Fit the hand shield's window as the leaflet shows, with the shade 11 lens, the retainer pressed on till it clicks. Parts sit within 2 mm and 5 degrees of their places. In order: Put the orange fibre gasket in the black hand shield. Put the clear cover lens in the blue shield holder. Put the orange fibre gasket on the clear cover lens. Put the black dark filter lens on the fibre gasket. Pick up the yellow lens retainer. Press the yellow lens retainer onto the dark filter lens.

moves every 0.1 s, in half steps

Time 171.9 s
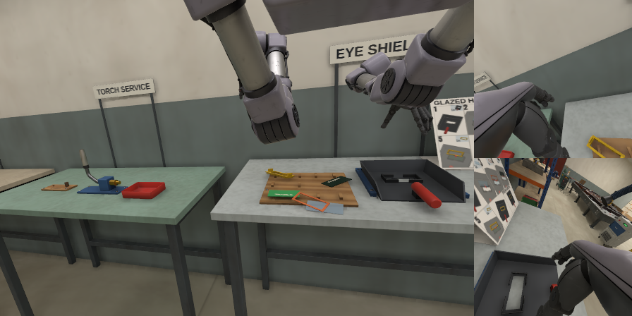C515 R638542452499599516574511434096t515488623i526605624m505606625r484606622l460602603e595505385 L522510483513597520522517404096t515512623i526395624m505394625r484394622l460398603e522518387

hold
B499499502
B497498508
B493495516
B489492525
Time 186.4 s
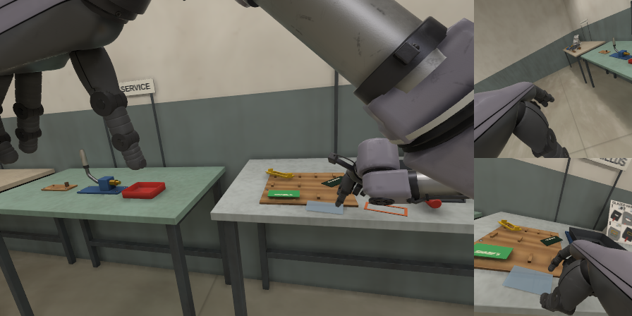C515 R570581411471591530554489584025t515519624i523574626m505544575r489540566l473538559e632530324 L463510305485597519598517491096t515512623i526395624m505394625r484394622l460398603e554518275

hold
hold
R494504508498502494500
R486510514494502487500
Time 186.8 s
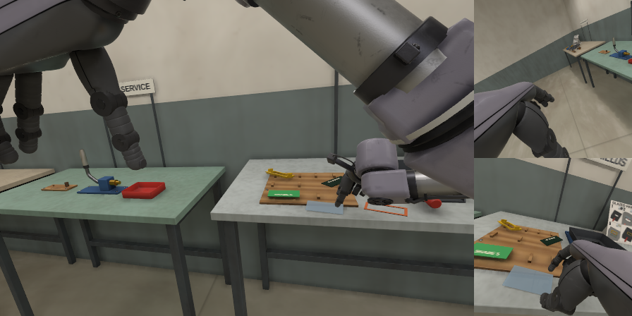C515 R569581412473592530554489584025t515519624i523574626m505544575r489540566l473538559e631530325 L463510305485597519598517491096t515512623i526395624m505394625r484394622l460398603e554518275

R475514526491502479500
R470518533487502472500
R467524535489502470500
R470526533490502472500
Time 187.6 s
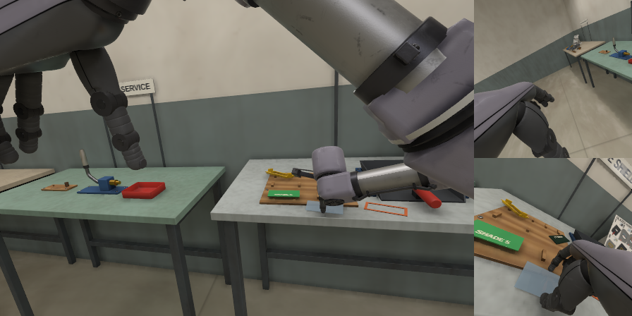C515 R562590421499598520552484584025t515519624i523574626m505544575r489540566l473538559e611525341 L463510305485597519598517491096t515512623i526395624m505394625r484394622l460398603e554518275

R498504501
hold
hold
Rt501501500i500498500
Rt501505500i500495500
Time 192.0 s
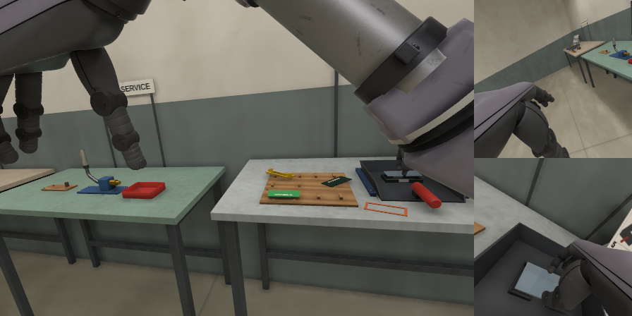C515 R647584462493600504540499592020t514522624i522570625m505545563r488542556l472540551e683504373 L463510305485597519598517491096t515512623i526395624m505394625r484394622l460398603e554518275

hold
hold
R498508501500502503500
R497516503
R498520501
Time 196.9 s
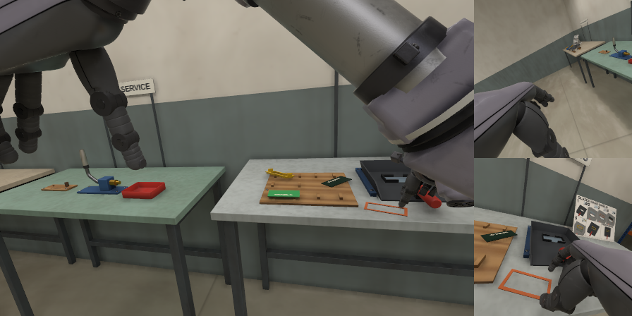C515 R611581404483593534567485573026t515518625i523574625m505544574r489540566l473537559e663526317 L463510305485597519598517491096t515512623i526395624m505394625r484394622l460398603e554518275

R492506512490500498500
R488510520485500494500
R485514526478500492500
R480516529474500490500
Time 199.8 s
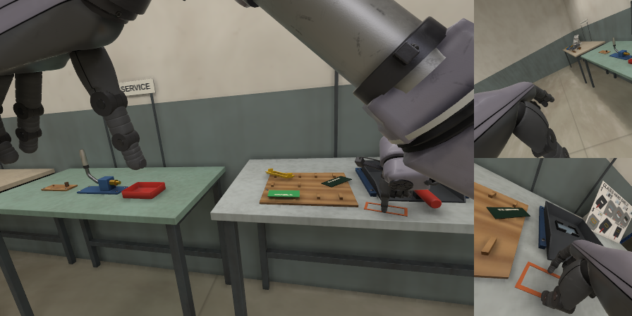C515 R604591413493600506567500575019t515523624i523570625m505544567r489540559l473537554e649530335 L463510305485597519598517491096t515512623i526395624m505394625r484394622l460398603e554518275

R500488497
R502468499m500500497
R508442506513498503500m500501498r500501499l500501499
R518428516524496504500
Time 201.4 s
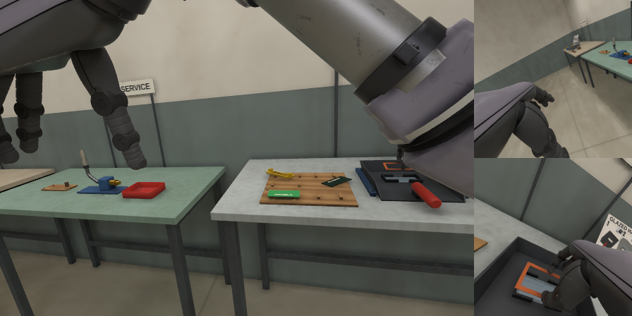C515 R644577458496598518543486589020t515522624i523570625m505545563r488543555l472540551e687504370 L463510305485597519598517491096t515512623i526395624m505394625r484394622l460398603e554518275

R522538526474494503500
R507526512486496501500
R503516503493498501500
R500510500496500501500
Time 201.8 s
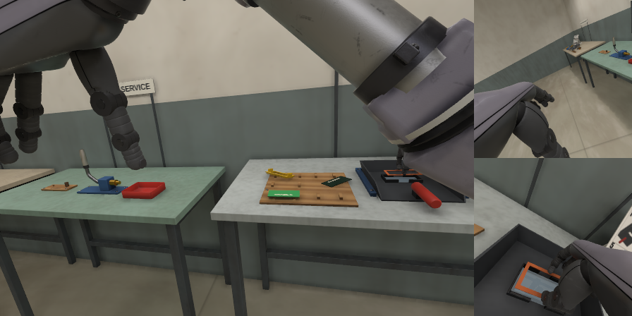C515 R647583462493600504540499592020t515522624i523570625m505545563r488543555l472540551e684504373 L463510305485597519598517491096t515512623i526395624m505394625r484394622l460398603e554518275

hold
R500502500
hold
hold
hold
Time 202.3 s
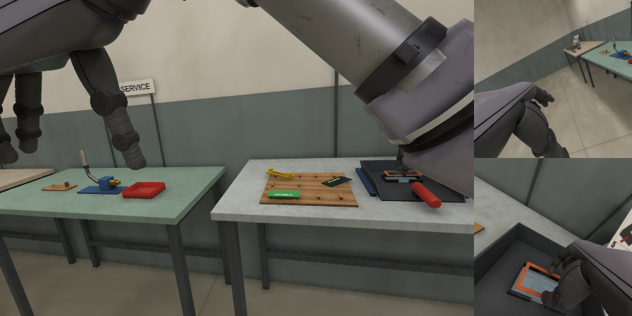C515 R647584462493600503540500592020t515522624i523570625m505545563r488543555l472540551e683504374 L463510305485597519598517491096t515512623i526395624m505394625r484394622l460398603e554518275

R500508500500500503500
R497516500499500506500
R497520500
R497520500
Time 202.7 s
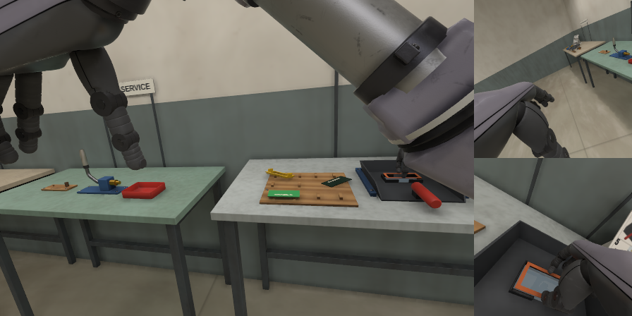C515 R647586462491600503540501591020t515522624i523570625m505545563r488543555l472540551e682506373 L463510305485597519598517491096t515512623i526395624m505394625r484394622l460398603e554518275

R498518501
R500516500
R500510500
R500504500
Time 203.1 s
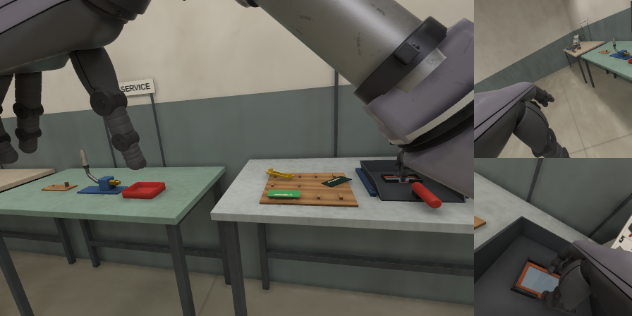C515 R647589462491600503540501592020t514522624i523570625m505545563r488543555l472540551e679508372 L463510305485597519598517491096t515512623i526395624m505394625r484394622l460398603e554518275

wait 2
Rt501509498i499491498r500500501l500500501
Rt501504499i500496499m500499504r500498505l500499504
Rt500498500i500502500m500499508r500499505l500499504
Rt500496500i500504500m500500508r500498507l501498506
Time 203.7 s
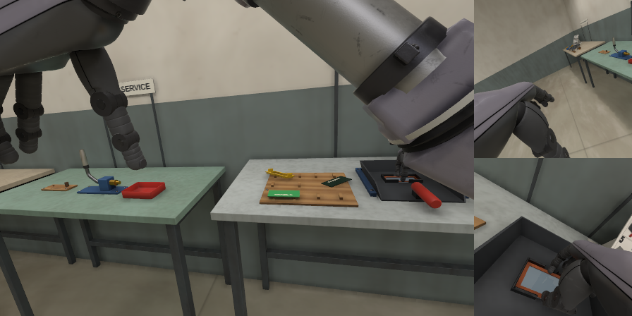C515 R647590462491600503540501592020t514522624i523570625m505544567r488541559l473539554e679508372 L463510305485597519598517491096t515512623i526395624m505394625r484394622l460398603e554518275

R502502499t501496501i501505501m500500506r500499507l500499506
Rt501496501i501505501m500500504r500499505l500499504
Rt500496501i500502500
hold
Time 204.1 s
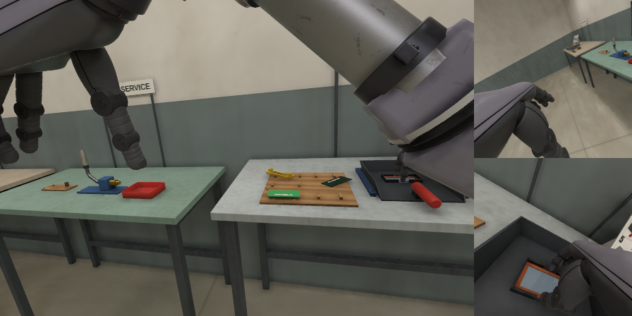C515 R647590462491600503540501592025t515520625i523575626m505544574r489540566l473538559e679508372 L463510305485597519598517491096t515512623i526395624m505394625r484394622l460398603e554518275

Ri500499500
hold
Rt500496500
R499490498
R499470498503500500500
R497452500512496498500t500501500
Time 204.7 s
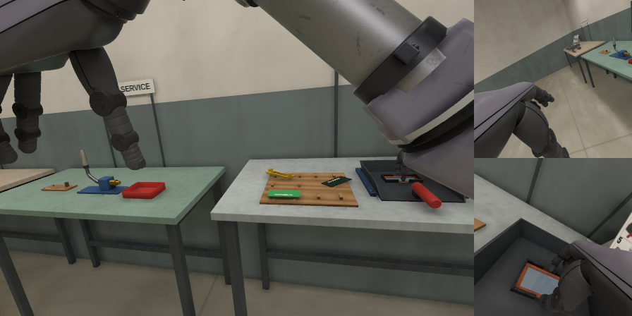C515 R647587462491599504540500591028t515516625i523574626m505544574r489540566l473538559e681506372 L463510305485597519598517491096t515512623i526395624m505394625r484394622l460398603e554518275

R492446496523490497500
R476448493530486496500t500502500
R461452493533482493500
R445458496531478493500t500501500
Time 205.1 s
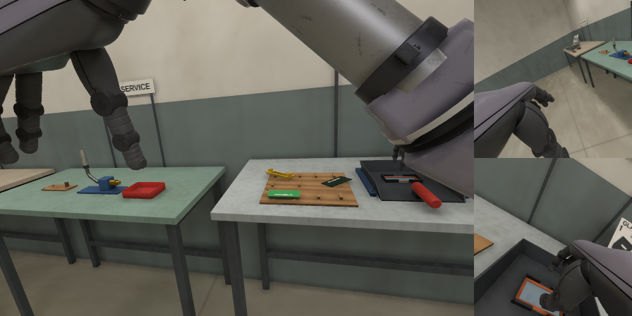C515 R642575462494597523531480593026t515518625i523574626m505544574r489540566l473538559e688502370 L463510305485597519598517491096t515512623i526395624m505394625r484394622l460398603e554518275

R435468497525474492500
R427476496519470492500
R419484497515466493500
R416492499511462494500
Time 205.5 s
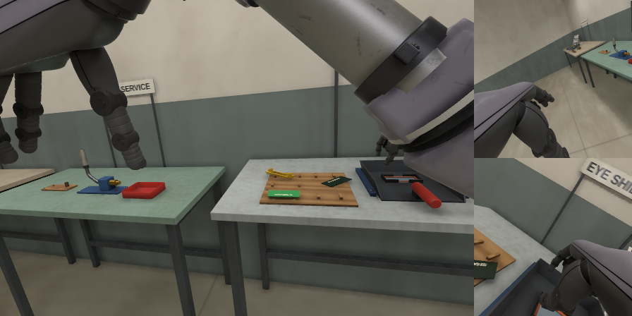C515 R627569461493593536509465593026t515518625i523574626m505544574r489540566l473538559e684508367 L463510305485597519598517491096t515512623i526395624m505394625r484394622l460398603e554518275

R416500499505462496500
R413510499500462497500
R406520500499462498500
R418528501498468501500
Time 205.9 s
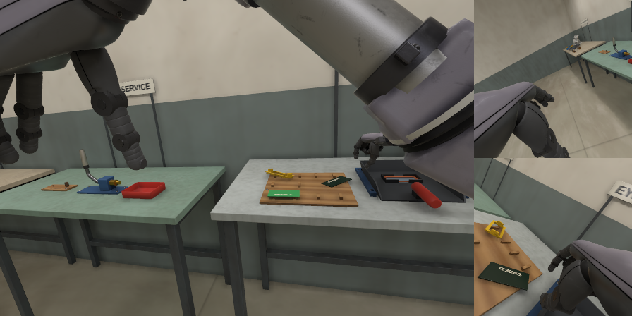C515 R607571461486593535481463591026t515518625i523574626m505544574r489540566l473538559e674515366 L463510305485597519598517491096t515512623i526395624m505394625r484394622l460398603e554518275

R448532499500478503500
R473528499500488503500
R486520499500494503500
R493510501
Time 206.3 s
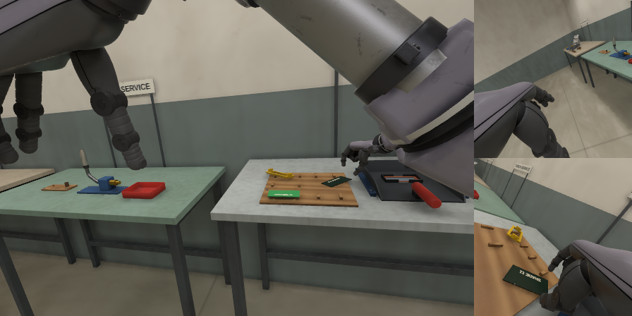C515 R599577461480592533472463588026t515518625i523574626m505544574r489540566l473538559e666518365 L463510305485597519598517491096t515512623i526395624m505394625r484394622l460398603e554518275

hold
R500502500
hold
hold
hold
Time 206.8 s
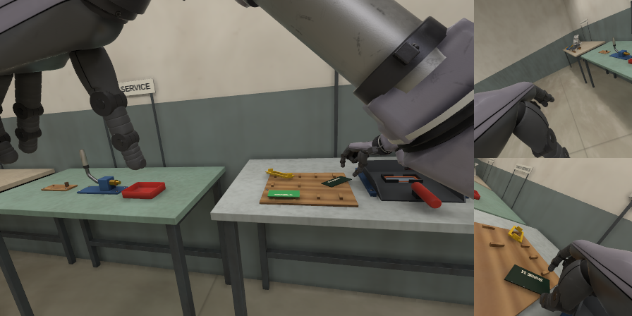C515 R599578461480592533472463588026t515518625i523574626m505544574r489540566l473538559e665518365 L463510305485597519598517491096t515512623i526395624m505394625r484394622l460398603e554518275

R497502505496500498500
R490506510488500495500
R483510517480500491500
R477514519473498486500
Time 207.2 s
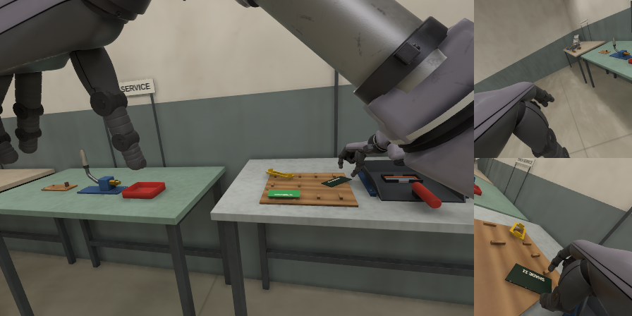C515 R597579463483595525471471591026t515518625i523574626m505544574r489540566l473538559e661519367 L463510305485597519598517491096t515512623i526395624m505394625r484394622l460398603e554518275

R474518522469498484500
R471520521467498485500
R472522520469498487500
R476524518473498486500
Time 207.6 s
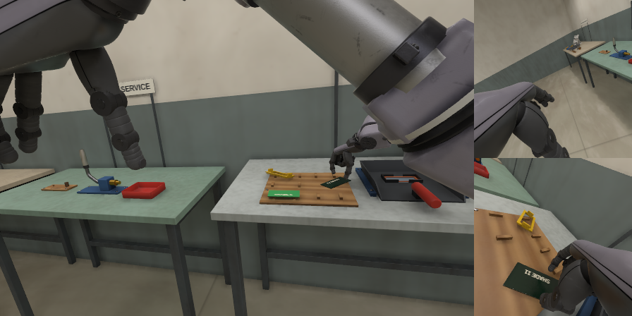C515 R591584467492600502467496594025t515518625i523574626m505544574r489540566l473538559e646517376 L463510305485597519598517491096t515512623i526395624m505394625r484394622l460398603e554518275

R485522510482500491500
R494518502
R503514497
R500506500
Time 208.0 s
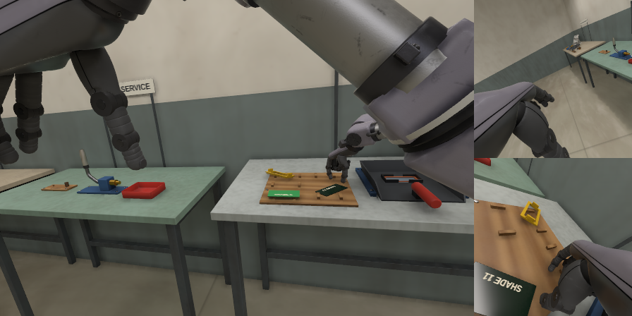C515 R590588467496600493467505594025t515518625i523574626m505544574r489540566l473538559e637515379 L463510305485597519598517491096t515512623i526395624m505394625r484394622l460398603e554518275

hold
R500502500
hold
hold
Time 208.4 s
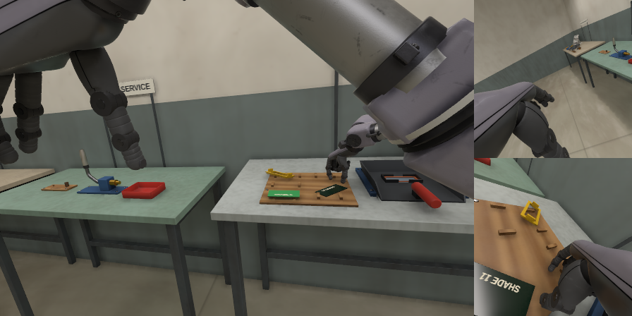C515 R590588467496600494467505594025t515518625i523574626m505544574r489540566l473538559e637515379 L463510305485597519598517491096t515512623i526395624m505394625r484394622l460398603e554518275

hold
R501488502
R499476498
R493466488507498502500
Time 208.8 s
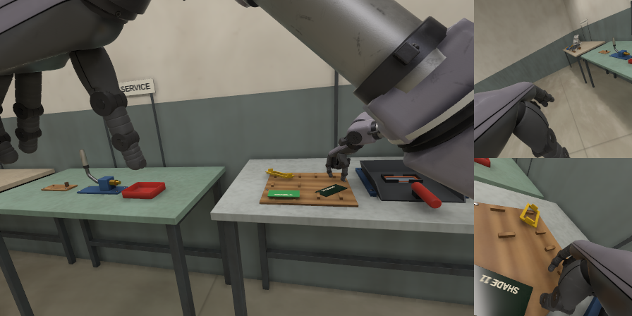C515 R589585467496600495467504594025t515518625i523574626m505544574r489540566l473538559e639515379 L463510305485597519598517491096t515512623i526395624m505394625r484394622l460398603e554518275

R484466471511498504500
R477480454509500505500
R468492446507498505500
R465504446
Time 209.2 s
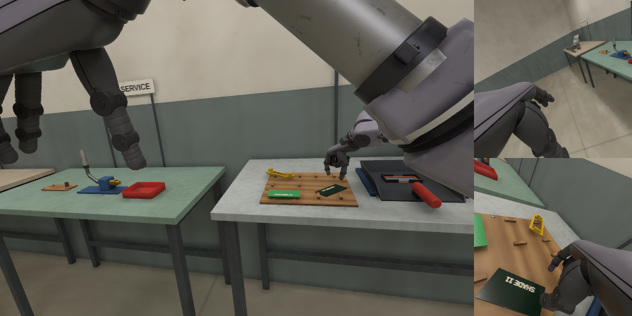C515 R584581458493600501466496594025t515518625i523574626m505544574r489540566l473538559e645520372 L463510305485597519598517491096t515512623i526395624m505394625r484394622l460398603e554518275

R468514449498498501500
R474526459496498501500
R480534472493498501500
R489530486
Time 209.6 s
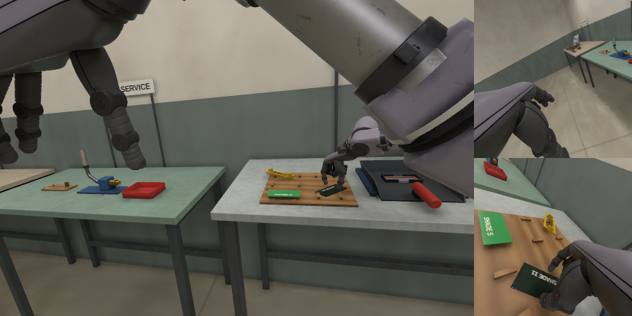C515 R578587450492600498465499594026t515518625i523574626m505544574r489540566l473538559e642523366 L463510305485597519598517491096t515512623i526395624m505394625r484394622l460398603e554518275

R496520495
R499514498
R500508500
hold
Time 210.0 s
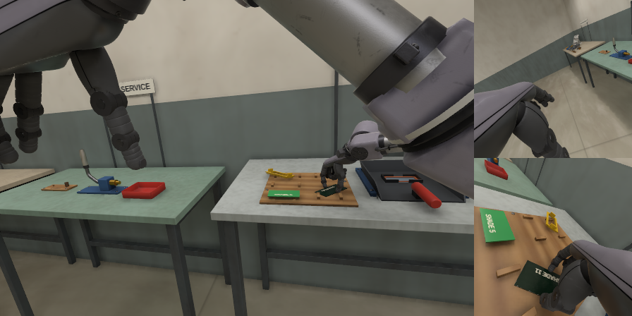C515 R578589450492600498465499594025t515518625i523573626m505544574r489540566l473538559e640523365 L463510305485597519598517491096t515512623i526395624m505394625r484394622l460398603e554518275

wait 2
Ri500496500
Rt500504499i500496499
Rt500509499i499492499m500500498r500500498l500500498
Rt500510498i499492498m500500497r500500497
Rt500509499i499491498m500500497r500500497l500500497
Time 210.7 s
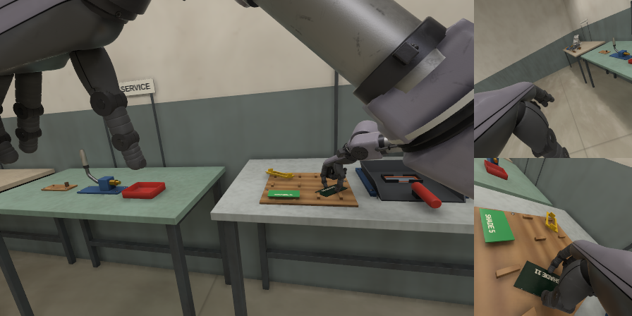C515 R578589450492600498465499594019t515523624i523570625m505544572r489540564l473538558e640523366 L463510305485597519598517491096t515512623i526395624m505394625r484394622l460398603e554518275

Rt500508499i499491498m500500497r500500497
Rt501509499i499490498m500500497r500500497l500500498
Rt501509498m500500497r500500497l500500498
Rm500500497r500500497l500500498
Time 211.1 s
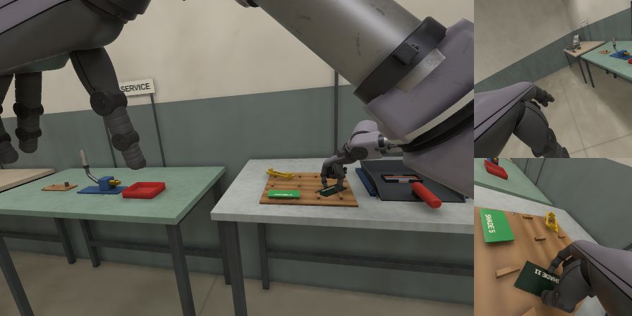C515 R578589450492600498465500594019t515523624i523570626m505544569r489540560l473538555e640523366 L463510305485597519598517491096t515512623i526395624m505394625r484394622l460398603e554518275

R500496497
R500482497m500500497r500501497l500501498
R503462500506502501500
R508448501515506506500m500500497l500501498
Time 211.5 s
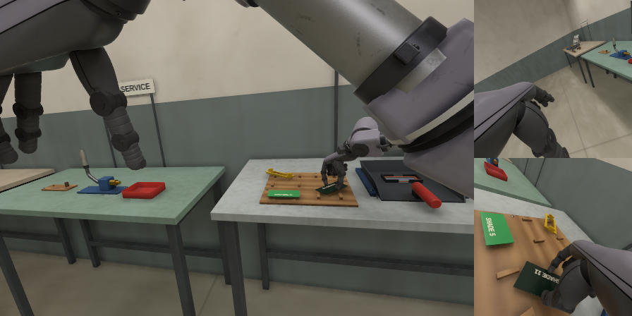C515 R578585450492600499466498594019t515523624i523570626m505544565r488541557l473538553e642523365 L463510305485597519598517491096t515512623i526395624m505394625r484394622l460398603e554518275

R520446499525510508500m500501498r500501499
R534448500530514509500
R549452503532516510500r500502499l500501499
R563460508532518510500
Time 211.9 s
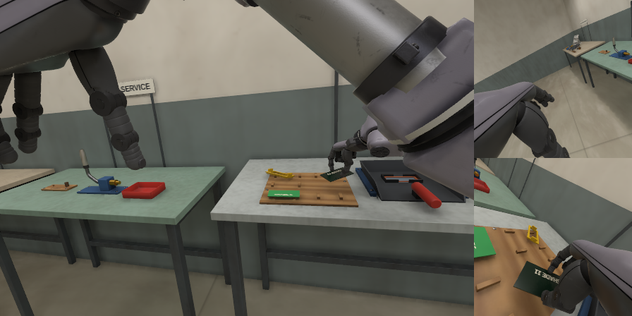C515 R585573451487597520475477594020t515523624i523570626m505545563r488542556l473539552e655523360 L463510305485597519598517491096t515512623i526395624m505394625r484394622l460398603e554518275

R574468509528522508500
R584474511525526508500
R594484513519530508500
R599492517511532507500
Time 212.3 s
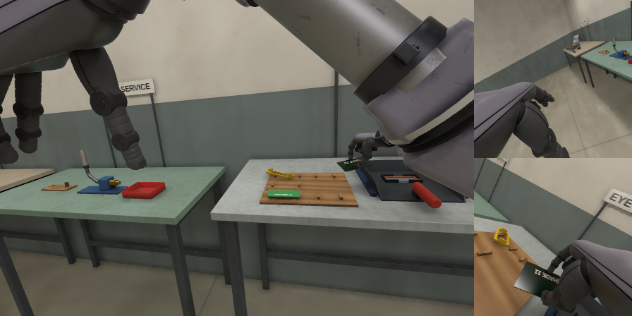C515 R603568453488591539495460591020t515523624i523570626m505545563r488543555l472540551e671519359 L463510305485597519598517491096t515512623i526395624m505394625r484394622l460398603e554518275

R605498520504534505500
R605504520495534504500
R602512520487532503500
R595520520480530504500
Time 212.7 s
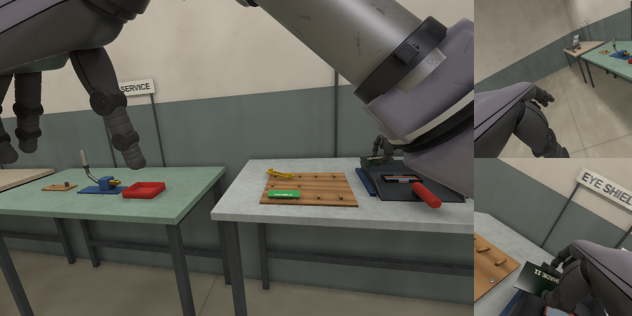C515 R625568457494592539518462591020t515523624i523570626m505545563r488543555l472540551e682511363 L463510305485597519598517491096t515512623i526395624m505394625r484394622l460398603e554518275

R586526520473526504500
R578530519467522504500
R565536516467518504500
R551542515470514504500
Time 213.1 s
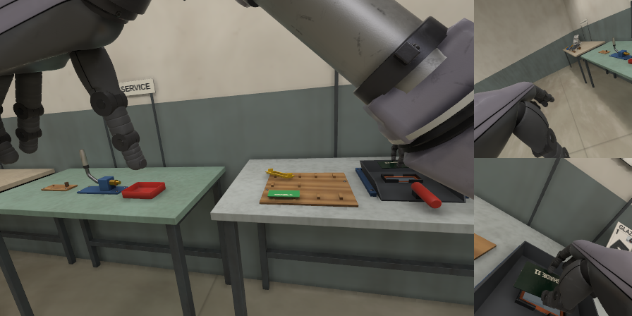C515 R643575461495598519535484592020t515523624i523570626m505545563r488543555l472540551e687503371 L463510305485597519598517491096t515512623i526395624m505394625r484394622l460398603e554518275

R532540510474510503500
R516530507481506502500
R507520502488502502500
R503512500
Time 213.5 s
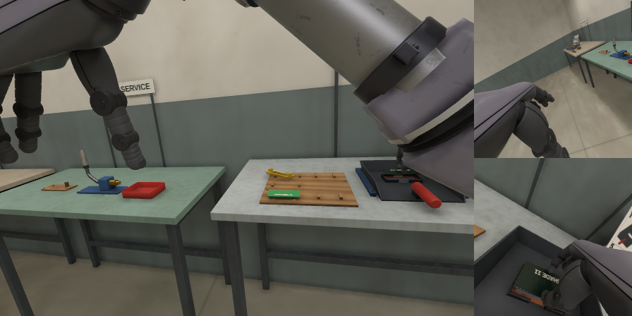C515 R647582462493600505540498592020t515523624i523570626m505545563r488543555l472540551e684503374 L463510305485597519598517491096t515512623i526395624m505394625r484394622l460398603e554518275

R502506499497502500500
R500502500
hold
hold
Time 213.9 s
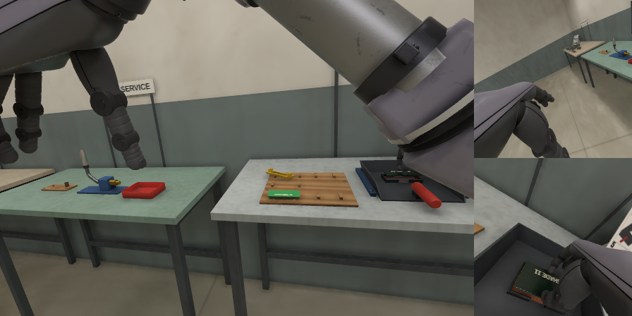C515 R647583461493600503540500591020t515523624i523570626m505545563r488543555l472540551e683504374 L463510305485597519598517491096t515512623i526395624m505394625r484394622l460398603e554518275

hold
R498510501
R498522501501500502500
R499524498
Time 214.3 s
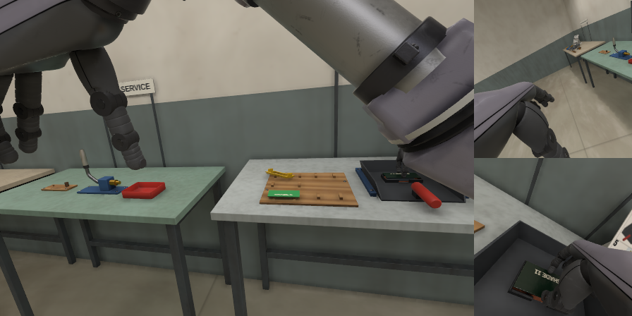C515 R647586462493600504540500591020t515523624i523570626m505545563r488543555l472540551e682506373 L463510305485597519598517491096t515512623i526395624m505394625r484394622l460398603e554518275

R500520500
R500512500
R500508500
hold
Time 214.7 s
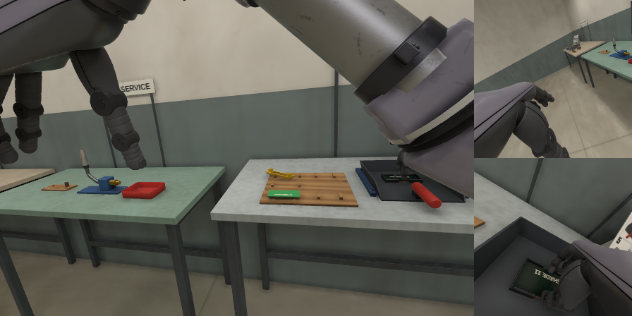C515 R647589462493600504540499591020t515523624i523570626m505545563r488543555l472540551e680508372 L463510305485597519598517491096t515512623i526395624m505394625r484394622l460398603e554518275

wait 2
R500502500t501508499i499492498r500499501
Rt501503500i500497499m500499504r500498504l500499503
Rt500498500i500502500m500499508r500498507l501497506
Rt500496500i500504500m500500508r500500507l501497506
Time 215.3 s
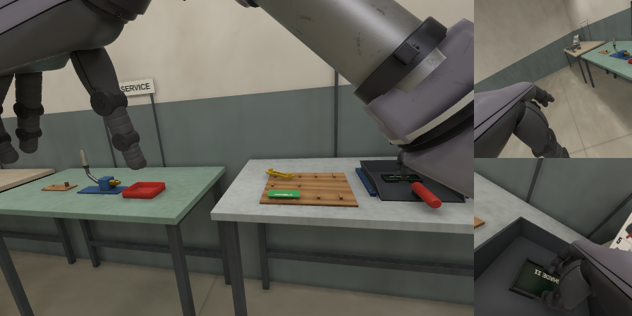C515 R647589462493600504540500591020t515522624i523570625m505544569r488541561l473537555e679508372 L463510305485597519598517491096t515512623i526395624m505394625r484394622l460398603e554518275

Ri500505500m500500506r500499506l500499505
Rt500495500i500503500m500500504r500499504l500501503
Rt501496500
hold
